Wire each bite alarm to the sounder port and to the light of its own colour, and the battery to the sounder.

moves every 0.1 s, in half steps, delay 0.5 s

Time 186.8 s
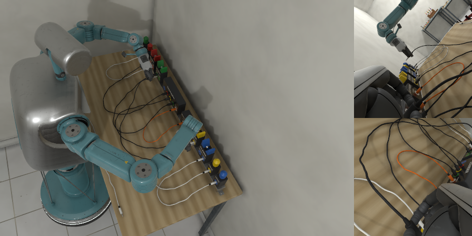C554 R547788416531591473463538585003t518533607i519557608m507545563e501735354 L501788519531591474462537585003t518467607i518442608m506455564e412759573

R524582507 L528584506500498498500
R525574509500498500500i501495497 L526574506
R520556507t500505498i501494496 L520554505e517520483
R514536505t499503498i500495497 L514536505
R506516502 L508518504
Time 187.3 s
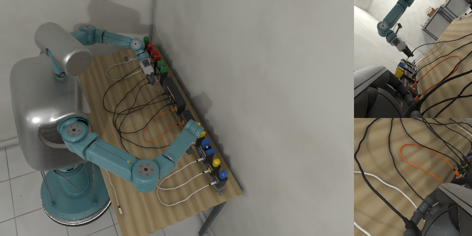C554 R550799417531591473463538585003t518533607i519557608m507545563e502738356 L504799520531591474462537584003t518467607i518442608m506455564e414763571

R502506502
Rt500503499
R500500500
hold
hold
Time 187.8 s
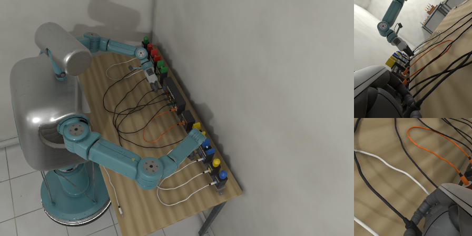C554 R555814418531591473461538584003t518533607i518557607m507545563e505745362 L510814521532591474461538584003t518467607i518442608m506455564e418771566

L500498500
R498498498
Re500492498
hold
hold
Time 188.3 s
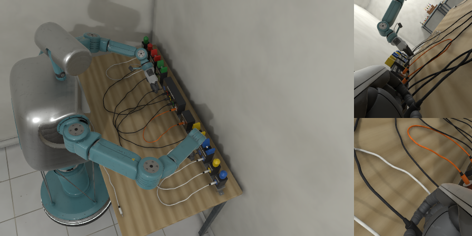C554 R555814419531591473461538584003t518533607i518557608m507545563e505746362 L510814521532591474461538584003t518467607i518442608m506455564e419771566

hold
R506502504500502502500 L504500502
R512502507500504502500 L510500505
R512502507500504500500 L512500507
R510500505 L510500505
R510498505 L510500503
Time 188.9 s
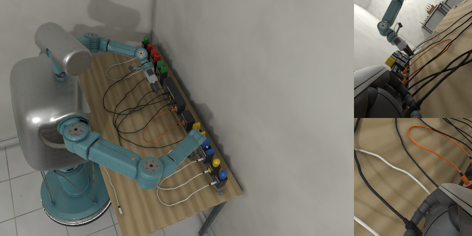C554 R555814418531591473461538584003t518533607i518557608m507545563e505745362 L510814521532591474461538584003t518467607i518442608m506455564e419771566

R510498505 L510500503
R512500505 L510500505
R512500503 L510500505
R506498504
L502500502
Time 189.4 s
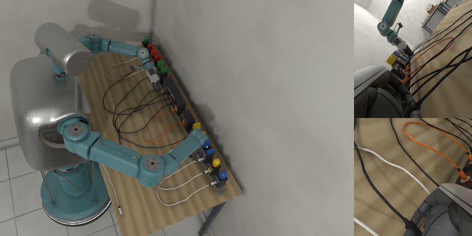C554 R557814420530591473463538585003t518533607i518557608m507545563e506745365 L512814523532591474461538584003t518467607i518442608m506455564e421771565

hold
R500500500
R502500500t500505497i501495497 L502500500502500498500t500496498i501505498
R506500502502498494500t501509496i502492496m500500501 L506500502502498496500t501492496i502509495m500500501
R510500503503496490500t501511494i502489494 L510502503504496494500t501489495i502511494
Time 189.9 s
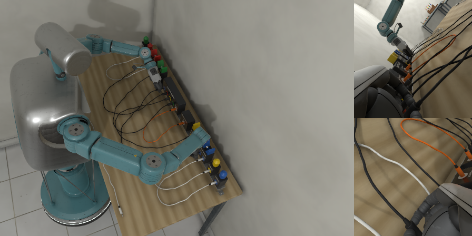C554 R560814421530591473463538585003t518533607i518557608m507545563e507745367 L515814524532591474461538584003t518467607i518442608m506455564e423771564

R514500505504496492500m500500499 L512500507m500500499
R516498507t501513494i503487493m500500499 L517498509t501487493i503513492
R516498507t501515493i503485491 L517498511t501485491i503515490
R516496507t501517491i504483488 L517498511t502482490i504517488
R521496509t502519489i505481486 L519496513t502481489i504519486
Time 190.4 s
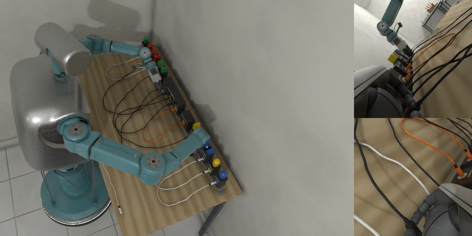C554 R560814421533591474464538585002t518534606i519557607m507545564e507745367 L515814524534591475461538584002t518466606i519443607m506455564e423771564

R523496511t502521487i505479484 L523496515t502479488i504521484
R525494511t502523486i505477482 L527494518i505522483
R523492511 L523494517
L517494513
Rt502523485i505477483 Lt502478486i505522484
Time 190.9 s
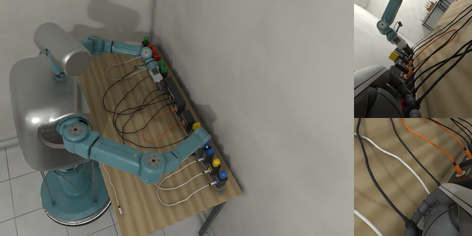C554 R563814422535590475463538585001t518535606i519557608m507545563e508746368 L518814525535591476462537585001t518465605i519443607m506455563e425772562

hold
hold
R517492509 L517494513
R519492509
R521492511 L519494515
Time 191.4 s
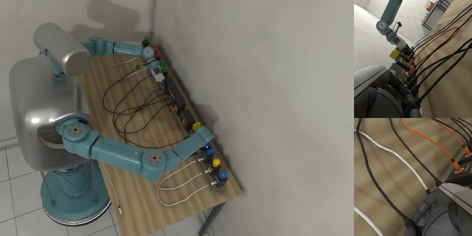C554 R565814423535590475463538585001t519536606i519558608m507545563e509747372 L520814526535591476462537585000t519464605i519443608m506455563e428772560

hold
hold
R506496504 L506496506
R496500500 L496500498
R494500498 L494500498
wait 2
Rt503519487i505480485m500500499
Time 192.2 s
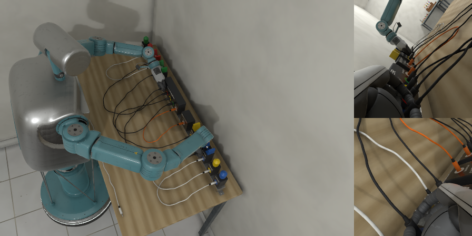C554 R565814423535590475462538584000t520536606i519558609m507545563e509747372 L520814526535591476462537585000t519464605i519443608m506455563e428772560

Rt502515490i504483488m500501498
Rt501508496i502491495m500500499 Lt502489494i503512493
R498500500t500501500i500499500m500500501 Lt501500500i500501500
Rt500499500i500501500 Lt500501500i498500500
Rt500499500i499502500 Lt499501500i495498500
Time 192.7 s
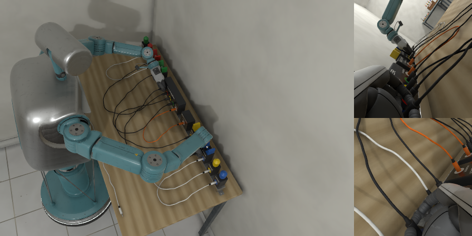C554 R565814422535590475463538585000t518536606i518558609m507545563e508746369 L520814526535591476461537584000t517464605i518442608m506455563e426772562

Rt500499500i500502500 Lt500502499i499499499
Rt500498500i500502500 L500500498t500503500i499498499
Rt500495501i499505499m500499504 Lt500505502i499497499
Rt500494501i500504499m500498507 Lt500503500
Rt500497500i500502499m500498508 Lt500501500i499498500m500501504
Rt500501499m500500506 Lm500500506
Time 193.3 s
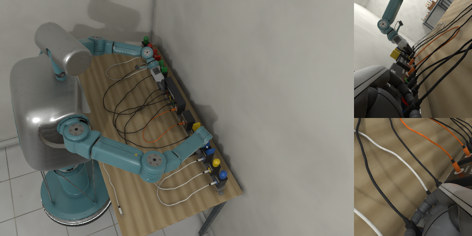C554 R565814422535590475463538585004t518534607i518559609m507545563e508746369 L519814526535591476461537584003t517466606i519440609m506455563e426772561

R494492502i500501500m500500504 L496492502m500500506e496490508
R486478505e498482492 L486478505m500500506e487484517
R476464499502508500500i500502500 L478466503500492502500t500501501i500499500m500501505e470478528
R467458486506524498500m499500501 L470466496502478506500
R466460474510536497500 L467468490505464510500t500501500m500500502
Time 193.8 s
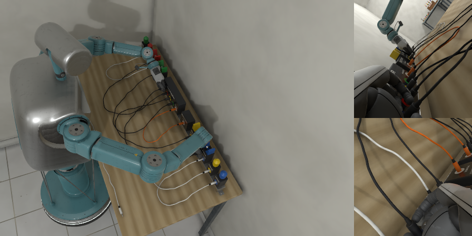C554 R565814422535590475463538585010t518528607i518563608m507543571e508747369 L519814526535591476461537584008t517470606i518437608m506456565e426772561

R472464472512542497500t500499500 L469470488505458512500m500500502e458442539
R478468471512544497500 L471472490503456512500e470434532
R480474471512544497500 L473476492501456512500e479436523
R484476471512544497500 L475478491501458512500
R486476469512544497500 L477478491503458512500
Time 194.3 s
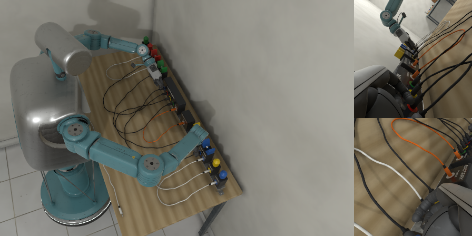C554 R559807421533591474473536590009t518530606i518565608m506543574e506743363 L514808526535592482451535580009t517471607i518436608m506457573e420767567

R486474467514550495500 L476476493505450514500
R486470461516558495500 L474470494505442514500
R485470455516562495500 L472468494505436514500
R487472453516564495500 L472468494505436516500
R489472451518564495500 L470468494505436516500e555482479
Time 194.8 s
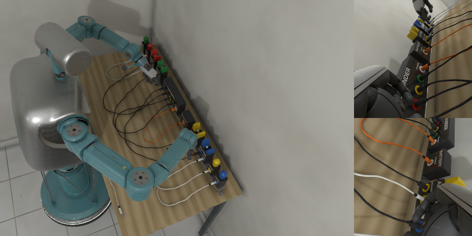C554 R553799413525593472512526596010t518529606i518565608m506543574e498740349 L507801524529596497421526556009t518471606i518435608m506457574e413753574

R489472447518562495500 L468468494507436518500e563476474
R489476443516562495500 L463468492507438518500e564476470
R490480440516558497500 L459470492505442518500e560478466
R495494450512542497500 L466484494505458512500
R498508466506522498500 L476502495502478508500
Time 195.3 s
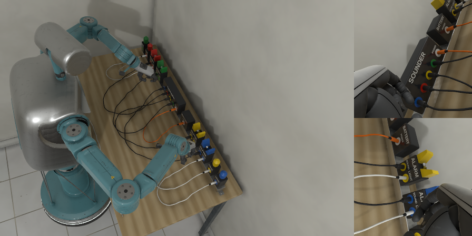C554 R549792402516595475561511578010t518529606i518565608m506543574e487739337 L499794523513598513401512508009t518471606i518435608m506457574e417752573

R499510482502508500500 L488508499
R500504494 L496506500500498502500
hold
hold
hold
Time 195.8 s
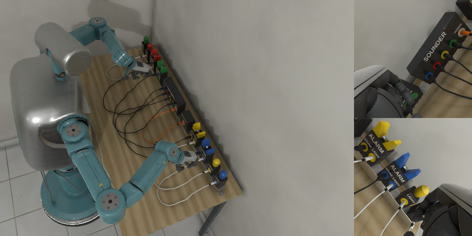C554 R547787388509598482590500543010t518529606i518565608m506543574e476740329 L489787521494598519407502463009t518471606i518435608m506457574e430747566

hold
B498500500
B491500500
B480500500
R496498498 L496496498500500500500 B468500500
B457499500
B449499500
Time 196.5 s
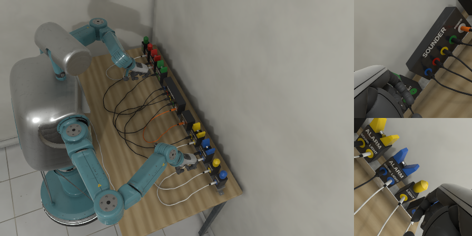C554 R547788387509598482591500541010t518529606i518565608m506543574e475740328 L488788521493598519408501461009t518471606i518435608m506457574e431748566

B443500500
B438500499
B436500499
B436499500
B438499500
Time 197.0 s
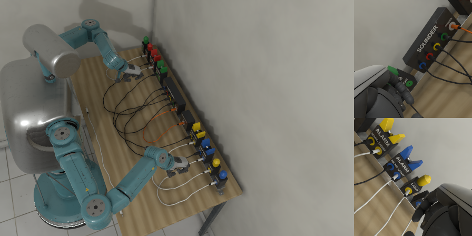C554 R535789382508598482591500541010t518529606i518565608m506543574e463740323 L476788516492598519408500461009t518471606i518435608m506457574e419747560

B443499500
B450500500
B458500500
B468500500
B479500500
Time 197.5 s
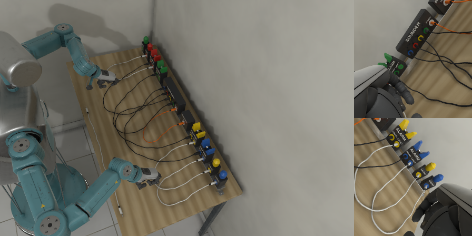C554 R504788367509598482591500541010t518529606i518565608m506543574e432740309 L445788502492598519408500461009t518471606i518435608m506457574e389748546

B491500500
hold
hold
hold
hold
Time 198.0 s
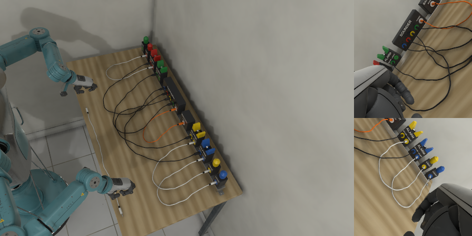C554 R480788356509598482591499541010t518529606i518565608m506543574e408740298 L421788491493598519408501461009t518471606i518435608m506457574e365748535

hold
hold
R500522498 L500522500
R498546498 L498546500
R498574496 L496574500500502500500
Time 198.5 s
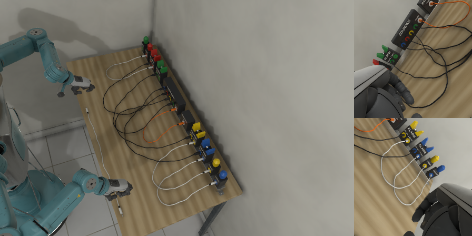C554 R478789356508598482591500541010t518529606i518565608m506543574e406740297 L420788490492598519408500461009t518471606i518435608m506457574e363748534

R498590496498498500500 L498592500500504500500
R496604496 L498604500e488548497
R498606498 L498606500500502500500e488546495
R498594498 L498594500e490542493
R498574498 L498576500e492536492
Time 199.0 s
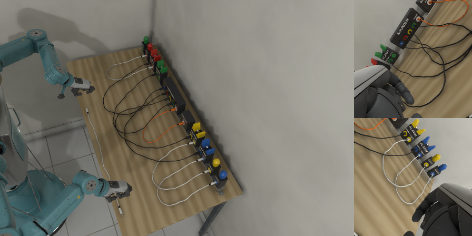C554 R478793355508598482591500541010t518529606i518565608m506543574e406741297 L419793490492598519408500461009t518471606i518435608m506457574e362750534

R498550500 L500552500
R500532500t500503500i500497500 L500534498t500497500i500503499
R500524500t500505500i500495500 L500522500t500495500i501506499
R500520500i500495500 L500518500i501505500
R500510500i501495500 L500512500i501505500
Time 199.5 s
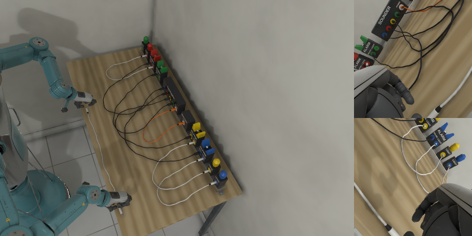C554 R477818354508598481591500542010t518529606i518565608m506543574e409744299 L419818490492598520407500463009t518471606i518435608m506457574e359762533

Ri501495500 Lt500498500i500504500
Rt500501500 Li500504501
Rt500502500i500496501 Lt500498500i500504501
Rt500503500i500496501 Lt500502500i500502501
R498506498t500500499i500499499 Lt501497498i501503498m500500499
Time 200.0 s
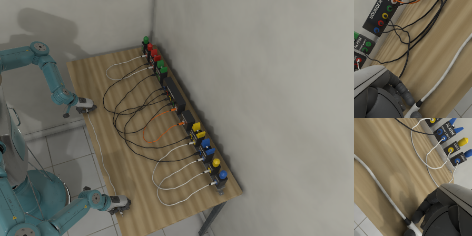C554 R477828354509598481591500542004t518533606i518561607m506543574e412746301 L419828490493598520407500463003t518467606i518440607m506457574e359767532

Rt501505497i501495497m500500498 Lt501492496i501507496m500500497
Rt501510494i502491494m501500497 Lt501488494i502510494
Rt501511494i502490495 Lm500500497
Rt501511495i502489495m500500497 Lt501489495i502511495m500500497
Rm500500497 Lm500500497
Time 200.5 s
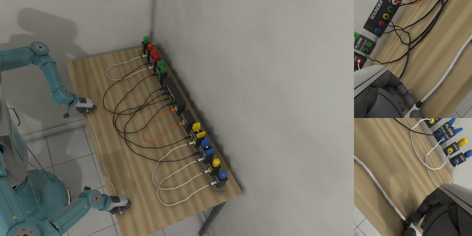C554 R477827355509598482591499542000t518535607i519557608m506543574e412746301 L419828490493598519407501463000t517465606i519444608m506457574e359767532

Rm500500497 Lm500500497
R498506500498498502500i498490494m500500497 Li502511494m500500497
hold
R498504500t503510495m500500497 L498504500m500500497
R500496498 L498496498
